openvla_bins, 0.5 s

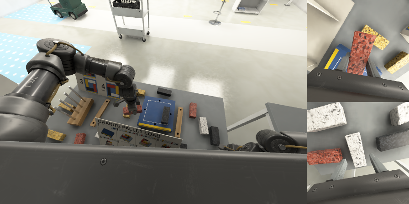R 397 316 573, 0 52 85, 26 -82 51, 68. L -125 50 680, -1 52 86, -18 -84 51, 45. Base. Camera 727, 0 -52 -86

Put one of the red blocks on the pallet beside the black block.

128 128 128 128 128 128 157 210 151 108 128 161 182 81 128 128 128
